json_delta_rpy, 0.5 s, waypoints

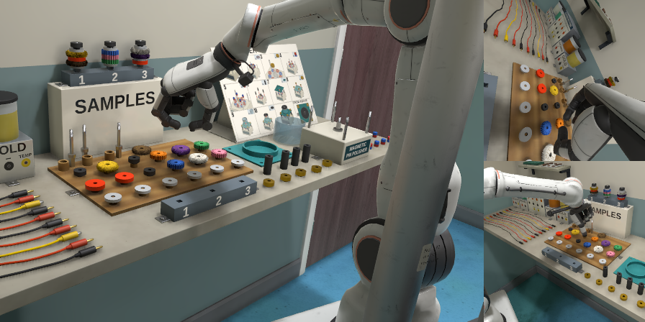R 627 119 112, 29 -13 -95, 46 89 2, 6, tips 25 46 154, 25 85 155, 9 61 104, -14 57 92, -30 56 84. Base. Camera -360 558 463, 80 -49 -36, -49 -87 10

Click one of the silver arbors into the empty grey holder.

{"arm": {"position": {"x": 86.9, "y": 169.6, "z": -0.4}, "rotation": {"roll": -2.0, "pitch": -7.2, "yaw": 25.4}, "grip": 0.05, "thumb": {"thumb_x": -0.4, "thumb_y": -0.2, "thumb_z": 0.2}, "index": {"index_x": -0.4, "index_y": 1.6, "index_z": 0.7}, "middle": {"middle_x": -0.1, "middle_y": 1.1, "middle_z": 1.8}, "ring": {"ring_x": 0.0, "ring_y": 0.1, "ring_z": 1.7}, "little": {"little_x": 0.7, "little_y": -0.1, "little_z": 1.1}}}
